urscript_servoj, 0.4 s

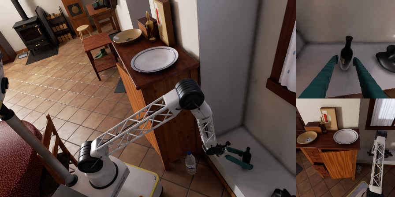R joints 56 61 112 0 -36 0, 633 -850 324, 38 -56 -74, -83 -56 0, 88. Torso joints 212. Camera -309 -806 1800, 62 45 -64, 42 -88 -21
servoj([0.9794, 1.0686, 1.9566, -0.0083, -0.6211, 0.0061])
rq_move(137)
set_torso([0.212])

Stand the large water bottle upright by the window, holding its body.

servoj([0.9773, 1.0585, 1.9725, -0.0007, -0.6263, -0.0014])
rq_move(124)
